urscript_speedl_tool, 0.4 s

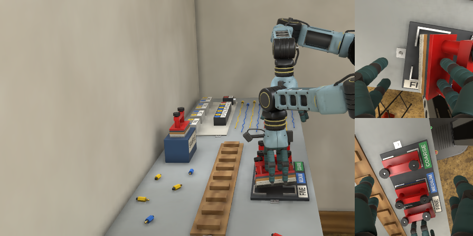R 327 404 1589, 0 100 0, 89 0 -45, 112, tips 18 -66 131, 19 66 131, -19 66 131, -19 -66 131. L 254 515 1366, 0 100 0, 4 0 100, 76, tips 19 46 131, 19 -46 131, -19 -46 131, -19 46 131. Base. Camera 596, -2 24 97, 100 6 0

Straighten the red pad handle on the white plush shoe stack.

speedl(in_tool([0.000, 0.000, 0.000, 0.00, 0.00, 0.00]), a=5) # right
rq_move(0) # right
set_thumb([0.000, 0.000, 0.000]) # right
set_index([0.000, 0.000, 0.000]) # right
set_middle([0.000, 0.000, 0.000]) # right
set_ring([0.000, 0.000, 0.000]) # right
speedl(in_tool([0.000, -0.042, -0.004, 0.00, 0.00, 0.00]), a=5) # left
rq_move(82) # left
set_thumb([0.000, 0.000, 0.000]) # left
set_index([0.000, 0.000, 0.000]) # left
set_middle([0.000, 0.000, 0.000]) # left
set_ring([0.000, 0.000, 0.000]) # left
set_base([0.000, 0.000, 0.000])
